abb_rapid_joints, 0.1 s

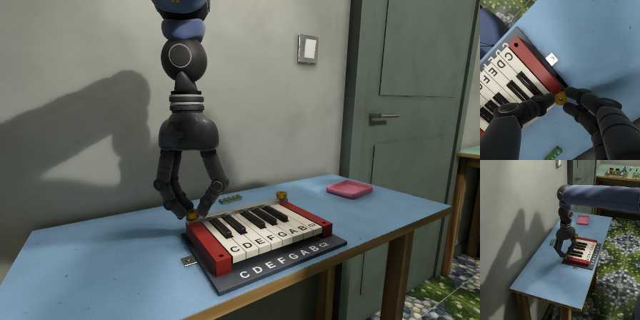R joints 95 0 100 108 78 1 -164, 546 -692 870, 0 -1 -100, 83 -56 0, 15, tips 0 -20 176, 15 18 178, -15 17 178. Torso joints 665. Base. Camera 608 -241 1047, -33 -92 -20, -94 34 -1
MoveAbsJ [95.0,0.4,99.9,107.8,78.2,1.5,-163.7], vmax, fine, tool0;
g_MoveTo 14.9;
Set_thumb [0.0,-20.3,175.6];
Set_index [15.2,17.5,178.1];
Set_middle [-15.2,16.7,177.6];
Set_torso [664.9];
Set_base [0.0,0.0,0.0];

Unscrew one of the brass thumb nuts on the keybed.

MoveAbsJ [95.1,0.4,100.1,107.9,78.1,1.3,-163.4], vmax, fine, tool0;
g_MoveTo 26.9;
Set_thumb [0.0,-26.8,175.6];
Set_index [15.2,24.1,178.1];
Set_middle [-15.2,24.7,177.6];
Set_base [0.1,0.1,0.0];
